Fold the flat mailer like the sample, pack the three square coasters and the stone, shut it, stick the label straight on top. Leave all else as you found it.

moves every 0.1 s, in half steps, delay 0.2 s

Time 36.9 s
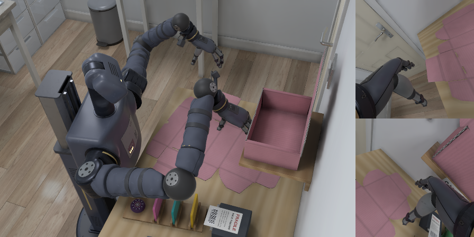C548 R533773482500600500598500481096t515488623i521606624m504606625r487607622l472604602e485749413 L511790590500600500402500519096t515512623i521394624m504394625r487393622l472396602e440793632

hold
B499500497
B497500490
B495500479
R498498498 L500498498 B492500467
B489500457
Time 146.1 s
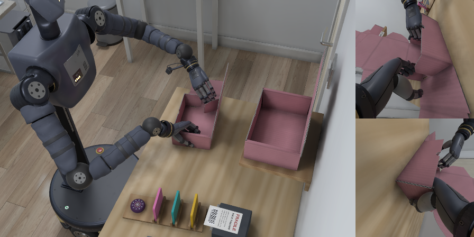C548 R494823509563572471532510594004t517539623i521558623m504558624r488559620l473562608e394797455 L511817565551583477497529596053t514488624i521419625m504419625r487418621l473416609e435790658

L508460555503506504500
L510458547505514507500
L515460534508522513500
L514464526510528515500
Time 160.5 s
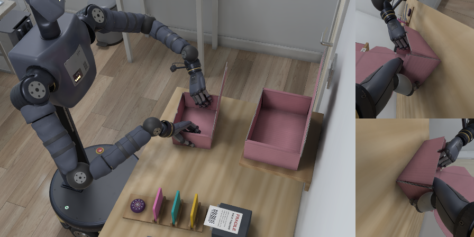C548 R494824509563573471532510594004t516540623i521558624m504559625r488560620l473562608e395797455 L508822562548585479525510596012t515463622i521437625m504437626r488437621l472439609e445782657

L502504498482496500500t505474488i500515495
L502504500480496499500t506472487m501512495r500504499l501503499
L502502500480498499500
L502502502480498499500
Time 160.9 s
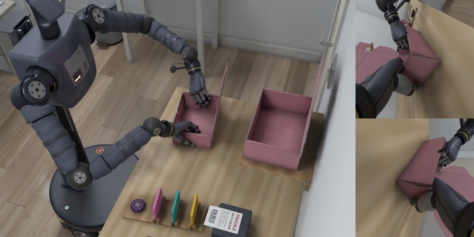C548 R494824509563573471532510594004t516540623i521558624m504559625r488560620l473562608e395797455 L508822562548583473524517596011t514464622i521438625m503438626r488437621l472438610e443783658

L503500504482498498500i499512495r500506498
L504500501486498498500
L506500501
hold
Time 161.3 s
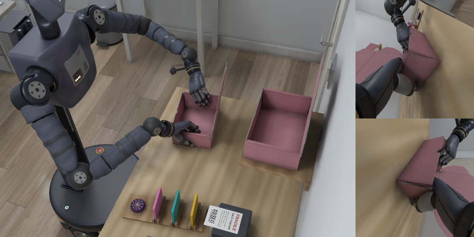C548 R494824509563573471532510594004t516540623i521558624m504559625r488560620l473562608e395797455 L507822563549579463524528593010t514464622i522439625m504438626r487436622l473435610e439785659

hold
L506500499498498502500t505481493i499507498m500508497r500505498l500505499
L506500497503498506500t501496499i500502500m500502500r500501500l500501500
L505500495514500510500t500501500i500499500m500499500r500499500l500499500
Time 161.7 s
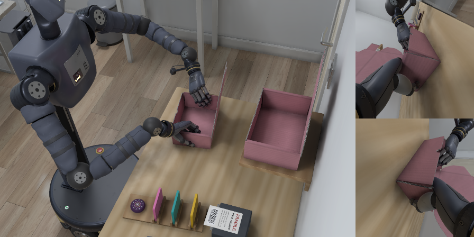C548 R494824509563573471532510594004t516540623i521558624m504559625r488560620l473562608e395797455 L507822563549579463524529593010t514464622i521439624m504438626r487436622l473434610e439785659

L505504493521500517500t500502500i500498500m500498500r500498500l500497500
L505506491525500521500t500502500i500498499m500497499r500497500
L503508492529502520500l500497500
L503508492529504520500r500498500
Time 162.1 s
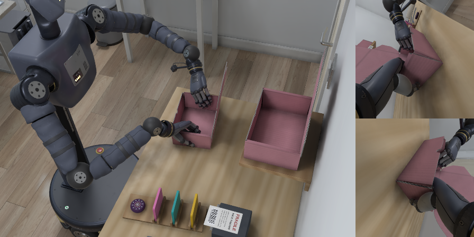C548 R494824509563573471532510594004t516540623i521558624m504559625r488560620l473562608e395797455 L507822562541587472522520595017t514467623i521435625m504435627r487434622l473433610e443783657

L503508492529504520500
L503508492529502520500t501499499
L503506492527502519500
L501504494518502512500
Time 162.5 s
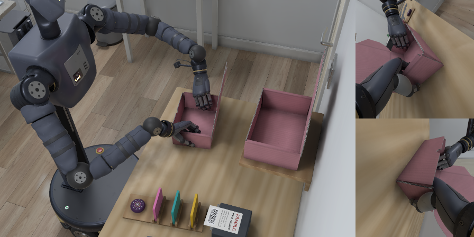C548 R494824509563573471532510594004t516540623i521558624m504559625r488560620l473562608e395797455 L507823562527596491523503597020t514469623i522434625m504434626r487432622l473430610e452780650

L502504498507500505500t502503501i500498501m500502499r500504499l499503499
Lt502497500i499500500m500504498r500507499l499506499
Lt502492498i499504499m500505498
Lt501488497i499506498m500505498l500503500
